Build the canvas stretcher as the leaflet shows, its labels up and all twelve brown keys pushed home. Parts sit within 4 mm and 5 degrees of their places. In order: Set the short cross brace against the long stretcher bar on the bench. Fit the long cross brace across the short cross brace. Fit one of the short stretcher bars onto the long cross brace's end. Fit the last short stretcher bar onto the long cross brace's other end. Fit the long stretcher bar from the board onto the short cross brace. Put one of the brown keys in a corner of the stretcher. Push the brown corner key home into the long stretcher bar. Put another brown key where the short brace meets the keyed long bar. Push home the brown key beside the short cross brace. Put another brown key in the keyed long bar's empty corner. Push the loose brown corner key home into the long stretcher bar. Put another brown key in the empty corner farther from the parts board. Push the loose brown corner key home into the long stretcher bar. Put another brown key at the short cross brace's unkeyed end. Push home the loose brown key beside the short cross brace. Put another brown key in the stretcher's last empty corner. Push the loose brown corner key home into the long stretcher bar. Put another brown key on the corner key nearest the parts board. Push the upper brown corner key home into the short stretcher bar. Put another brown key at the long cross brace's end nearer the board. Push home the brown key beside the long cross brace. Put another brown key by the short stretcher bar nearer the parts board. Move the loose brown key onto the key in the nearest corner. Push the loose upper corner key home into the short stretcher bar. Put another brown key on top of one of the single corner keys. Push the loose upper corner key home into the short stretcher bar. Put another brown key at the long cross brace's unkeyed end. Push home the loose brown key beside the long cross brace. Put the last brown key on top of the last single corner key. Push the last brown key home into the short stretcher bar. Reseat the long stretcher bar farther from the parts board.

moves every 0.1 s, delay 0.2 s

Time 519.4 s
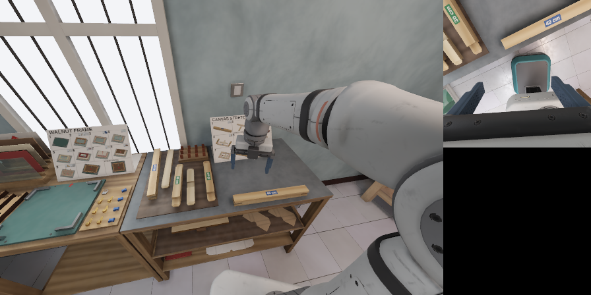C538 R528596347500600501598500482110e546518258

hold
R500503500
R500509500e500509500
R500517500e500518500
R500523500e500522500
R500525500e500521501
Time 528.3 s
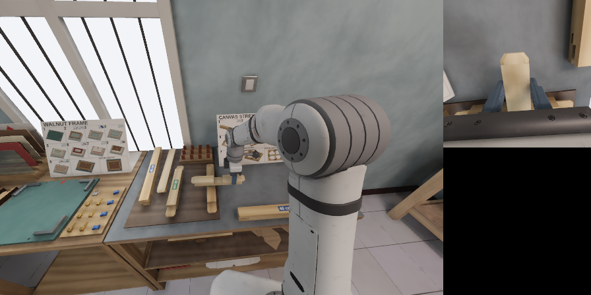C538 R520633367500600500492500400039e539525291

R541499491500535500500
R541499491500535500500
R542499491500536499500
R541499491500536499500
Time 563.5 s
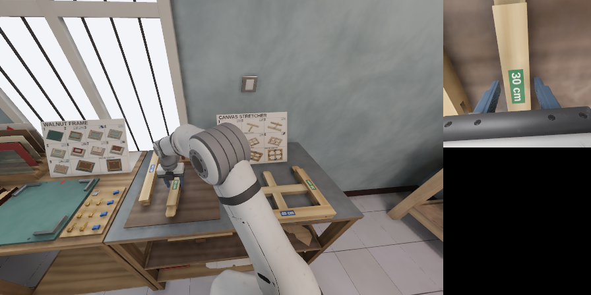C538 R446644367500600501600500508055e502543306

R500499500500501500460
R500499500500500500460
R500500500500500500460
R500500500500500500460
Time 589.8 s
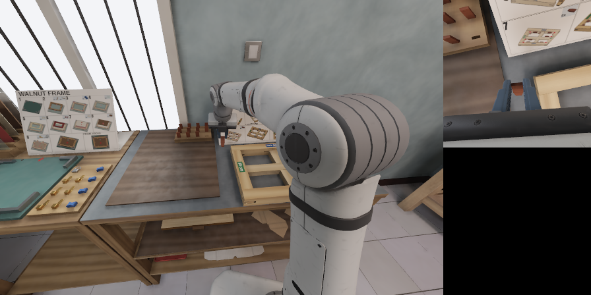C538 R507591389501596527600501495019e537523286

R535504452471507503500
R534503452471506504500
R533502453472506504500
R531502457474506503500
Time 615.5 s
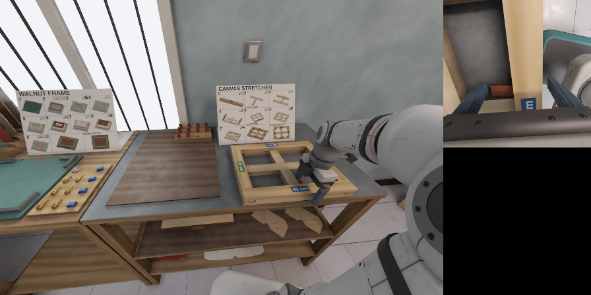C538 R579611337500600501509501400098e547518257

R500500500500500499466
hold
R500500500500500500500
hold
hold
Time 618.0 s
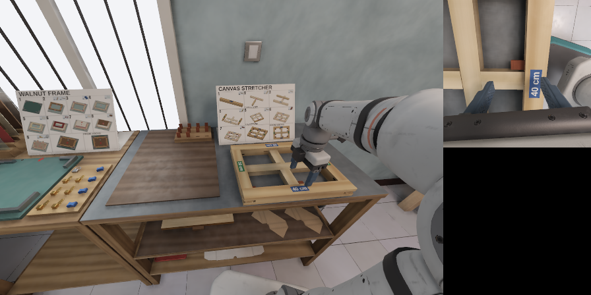C538 R567597344510599503526500403075e546518254

R455498528505482491500
R455498529505482491500
R455498529506482492500
R455498530507482492500
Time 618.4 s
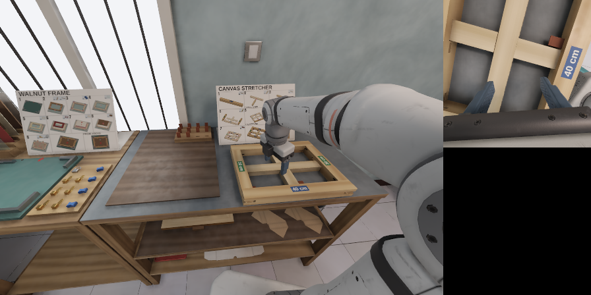C538 R546596358524596515553500415075e546518260

R455497529507483492500
R454497530507483493500
R454498529508482494500
R454498529509482494500
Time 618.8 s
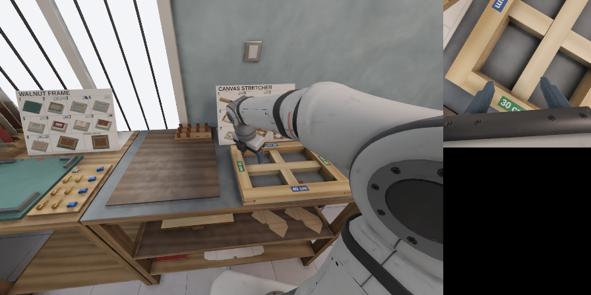C538 R528595369530591529571500429075e542519269

R454497530509482494500
R453497530509482495500
R453497530509482496500
R453496529510483496500
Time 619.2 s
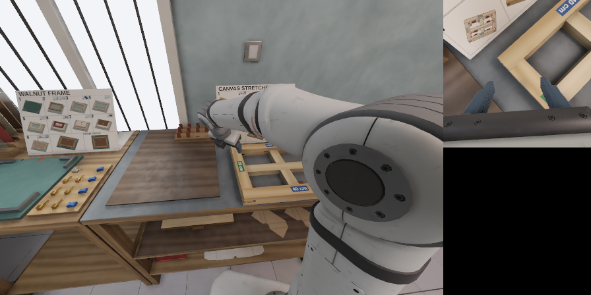C538 R507594381527583548587500451075e535521276

R452496529511483497500
R451497529511482498500
R452497530510482498500
R453496529510482498500
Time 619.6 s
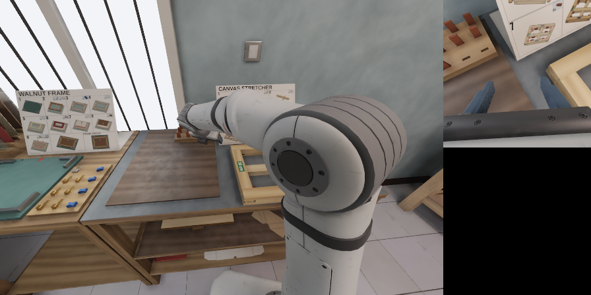C538 R486592394517573566597500475075e527524284

R454496528511483499500
R459498525510485500500
R467502523507488501500
R479506520505492501500
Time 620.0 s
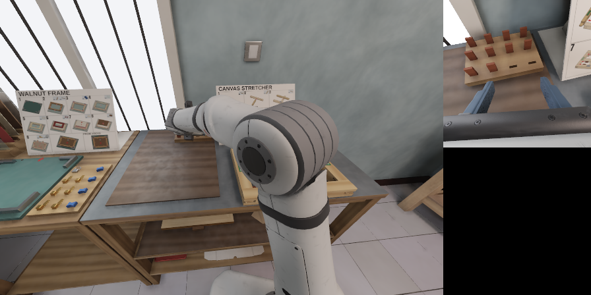C538 R465591405500562578600499500075e519528291

R491512518
R498512513
hold
R501500501
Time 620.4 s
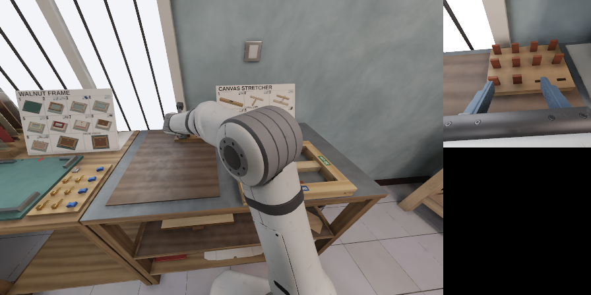C538 R457594413492558581600500510075e515532297

hold
hold
R500503504500499501460
R499505508500499501460
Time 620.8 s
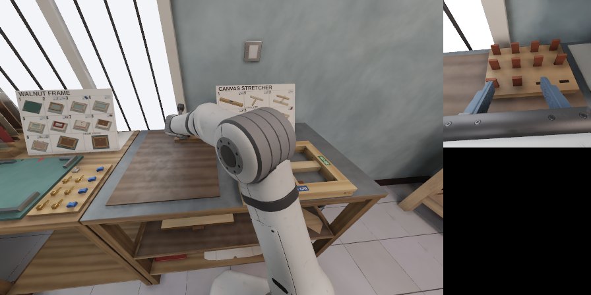C538 R457595414492557581600500510075e515532297

R499507509500500501460
R499506508501500501460
R499505508
R499505508
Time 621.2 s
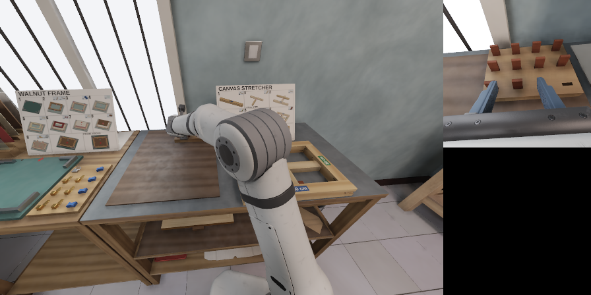C538 R456598418491557582599502510050e515534300

R500503505
hold
R500500500
hold
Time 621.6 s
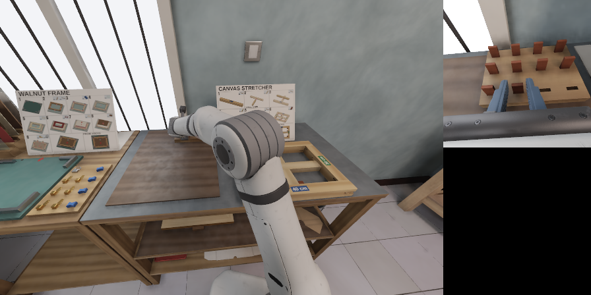C538 R456599420490557582599502511028e514535302

R500500500
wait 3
R500500500500500500497
hold
hold
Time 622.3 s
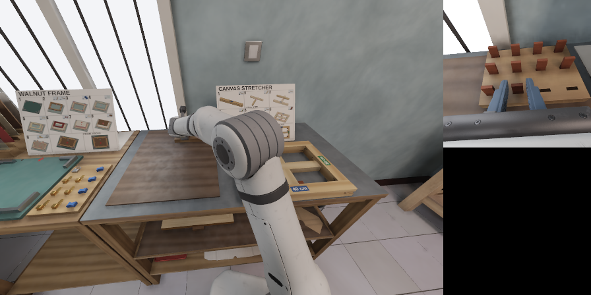C538 R456599420490557582599502511028e514535302

hold
R500499500500500500497
hold
R500500500500500500497
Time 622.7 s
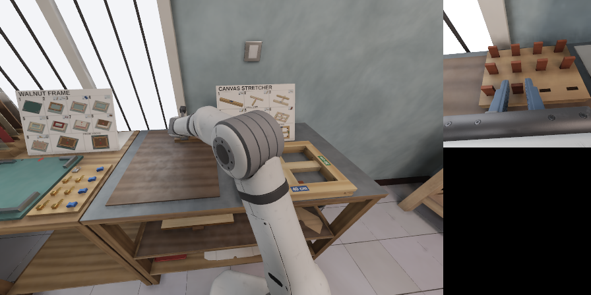C538 R456599420490557582599502511022e514535302

hold
R500500499500500500497
hold
hold
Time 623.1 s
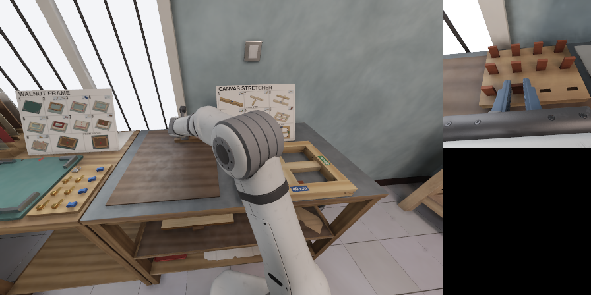C538 R456599420490557582599502511018e514535302

R500499500500500500496
R500495500500500500509
R500487500
R500480500
R500476500
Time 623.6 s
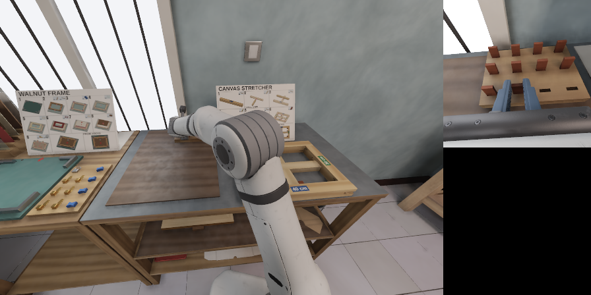C538 R456598420490557582599502511018e514535301

R507477497498499500500
R519481491494499500500
R532488485490498499500
R541498480486497498500
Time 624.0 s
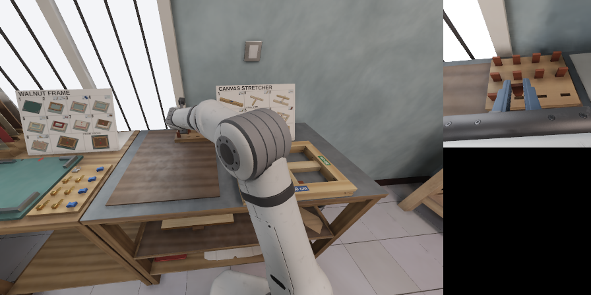C538 R458588419490558580599502511019e518532298

R547504478484497498500
R549505476484496498500
R549504476484496497500
R549504476483496497500
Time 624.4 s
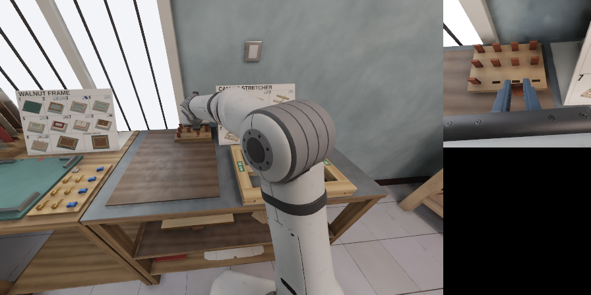C538 R477587411488574567599502515019e529526291

R549505476483497497500
R549504476484497496500
R549503476484496496500
R550504476484496496500
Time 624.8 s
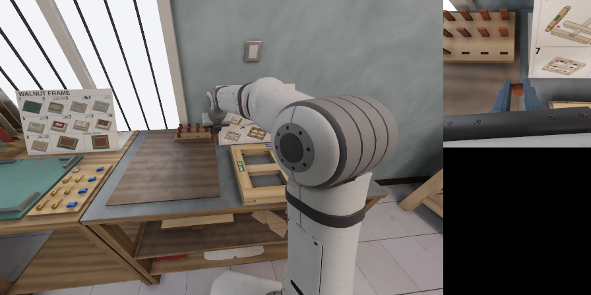C538 R498589400489588546598502520019e537523286

R551504476484497496500
R551503475484497495500
R551503475484496495500
R551503476484496495500
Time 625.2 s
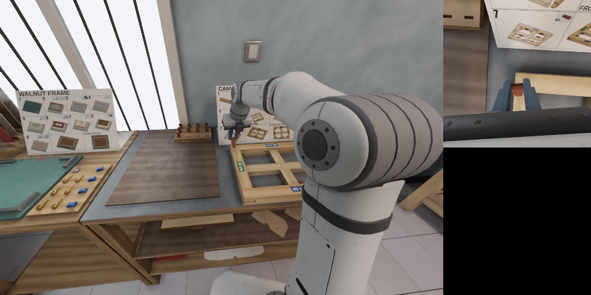C538 R520591390492597524597502526019e542522285

R552503476484497494500
R552502476484497494500
R552502476484496494500
R552502476484496493500
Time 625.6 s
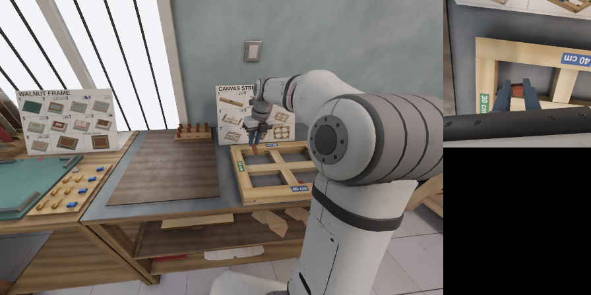C538 R545592378499600498595502531019e547523287

R552502476484497493500
R552501476485497493500
R552501476485496493500
R552501476484496493500
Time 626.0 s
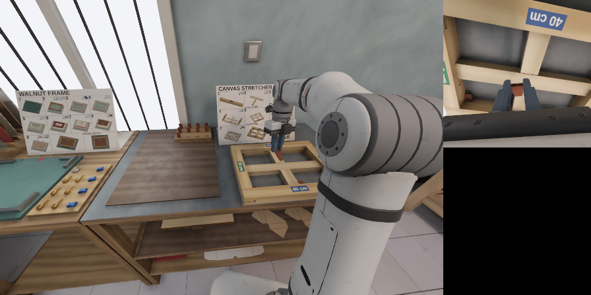C538 R564593369506598479593501535019e551524291

R552501477484496492500
R552500478485497492500
R545505481488497493500
R534514485491497495500
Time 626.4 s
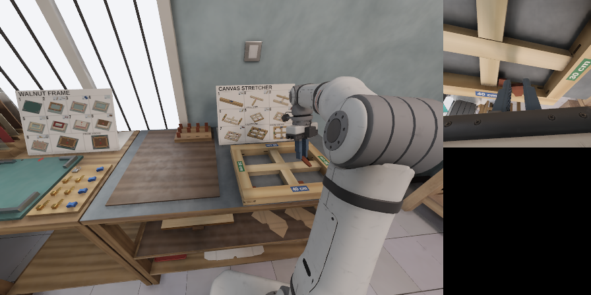C538 R586593359517589459591501541019e557526295

R521523491494498496500
R510530496497499497500
R503531499
R500527500
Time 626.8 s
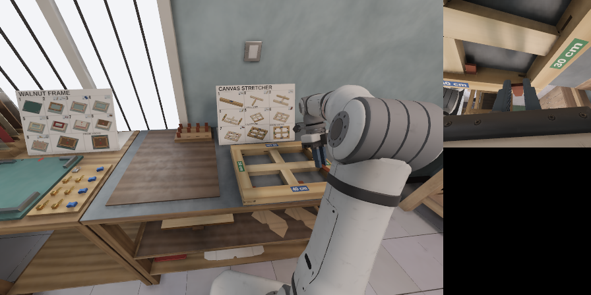C538 R599600354524583449590501543019e560528298

R500518500
R500508500
R500502500
hold
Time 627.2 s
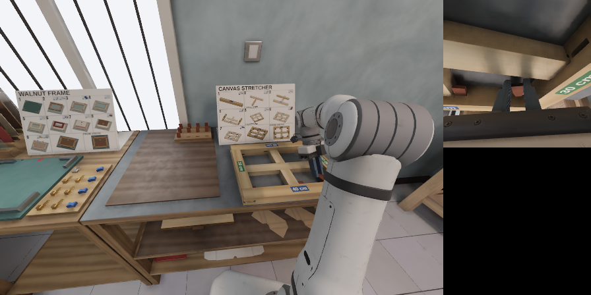C538 R599611353525582449590500543019e561529301

hold
R502501499
R504502498501500500500
R504502498
R503500497
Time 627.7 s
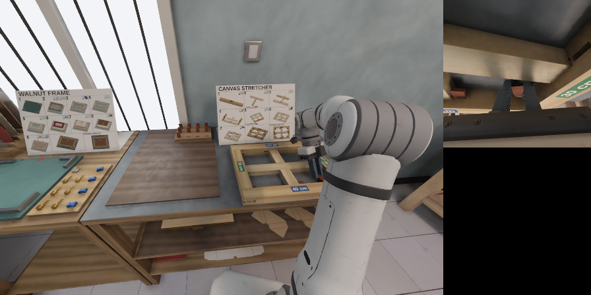C538 R600611353525582449590500543019e561529300

R502500497
R502499496
R502499495
R502500495
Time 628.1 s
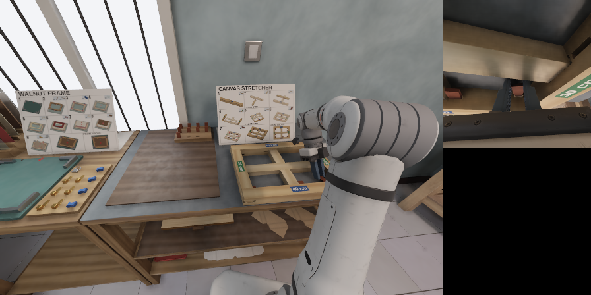C538 R601612352525583450590500543019e561529299

R503500494
R503500494
hold
hold
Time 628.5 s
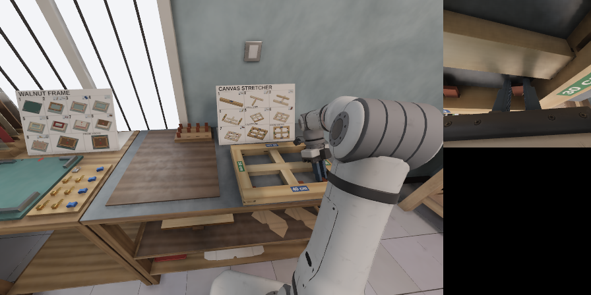C538 R602612350525583450590500543019e561528298

hold
R500499500500500500510
hold
hold
hold
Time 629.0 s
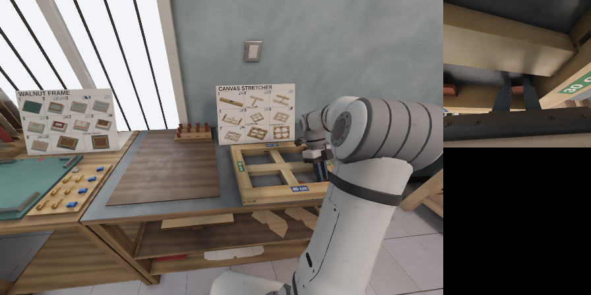C538 R603611349525583450590499543022e561528297

R499496502
R497490506500500500497
R495486509
R496485509
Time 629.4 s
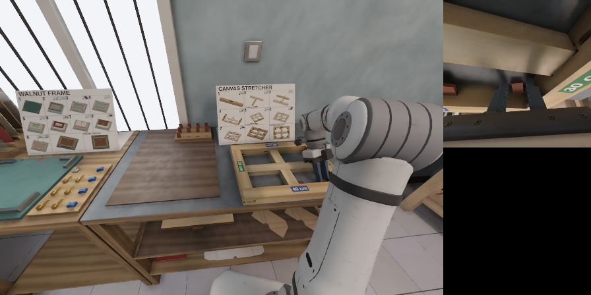C538 R602610350525583450590500543029e561528298

R497489506
R499495503500500500497
R500499501
R500500500500500500497
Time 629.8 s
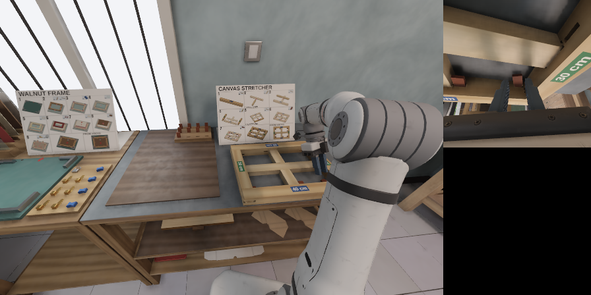C538 R600605353525583450590500543022e560528298

hold
hold
hold
R499486502500500500540
R498474503500502500540
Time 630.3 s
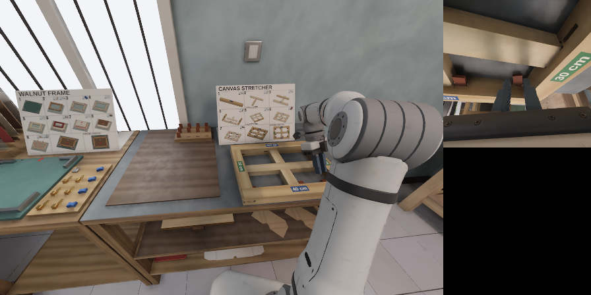C538 R600605353525583450590500543019e560528298

R497478499503509501540
R497490494505517502540
R496497490507524502540
R495500489509529501540
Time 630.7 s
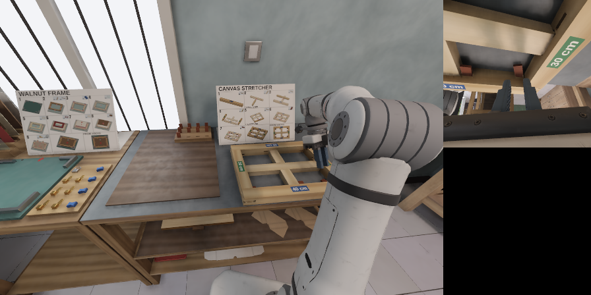C538 R599597353517585450595499531019e561527296

R495501488510533501540
R496501488510534500540
R497501488510534498540
R497500488510535496540
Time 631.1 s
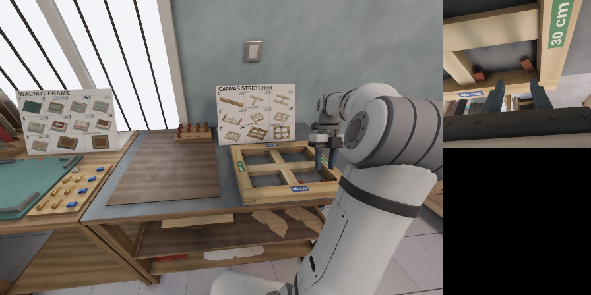C538 R598597348496591459600500490050e563525288

R498500488510535495535
R499500489509534494500
R499501489508534493500
R500501488507535492500
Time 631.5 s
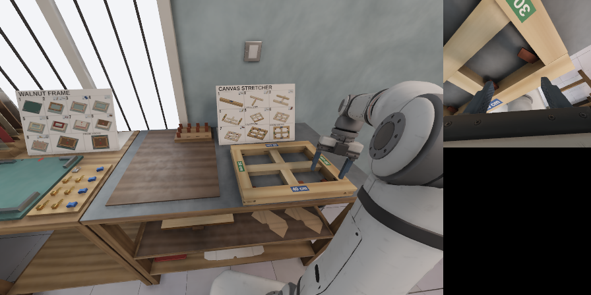C538 R597597343485597479581500442086e559521276

R501500488506534491500
R502499488504532491500
R501500490503528492500
R501502491502523493500
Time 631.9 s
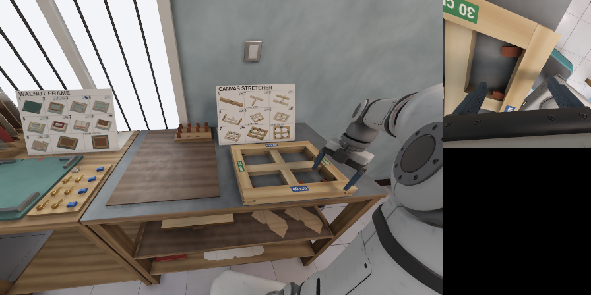C538 R597598338491599496541500409098e552518264

R501513493501516495500
R501525496500509497500
R500528498
R500524499500501499500
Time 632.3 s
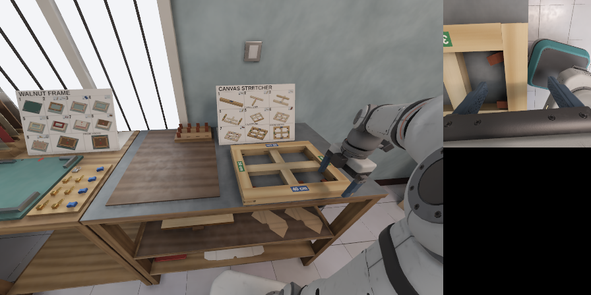C538 R598602335499600500512500401098e550518260

R500514500
hold
hold
hold
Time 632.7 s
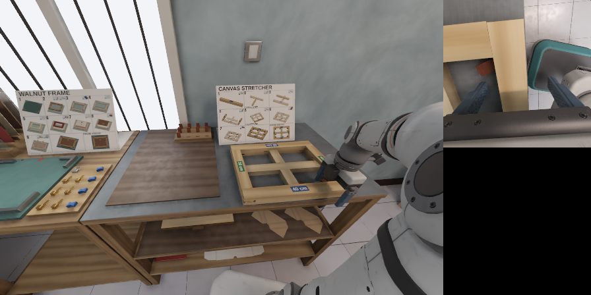C538 R598610335500600500510500400098e551518262

R501503501
R503507502
R505506501
R506503501
R506501502
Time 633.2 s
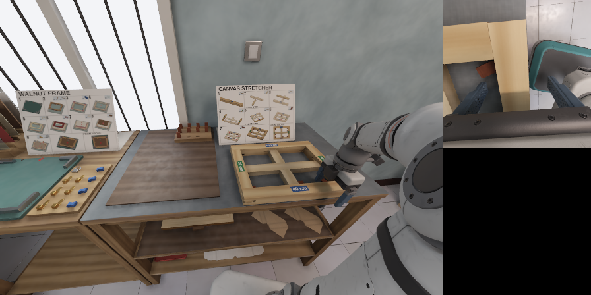C538 R599612335500600500510500401098e552518263

R506500503
R507500503
R506500502
R504500502
